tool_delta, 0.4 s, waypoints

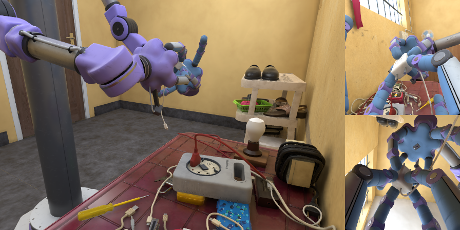R 13 41 663, 46 0 89, -73 -56 38, 29, tips 0 -25 178, 19 0 178, 0 24 178, -20 0 178. L 24 52 701, -20 -36 -91, -73 -57 38, 29, tips 0 24 177, 115 0 177, 0 -25 178, -116 0 177. Camera 893, 0 29 96, 100 -1 0

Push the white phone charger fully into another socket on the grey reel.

R499500500500500500485t500514493i478500487m499478488r521500488 L500500499500500500485t500478487i501500500m500535477r500500500
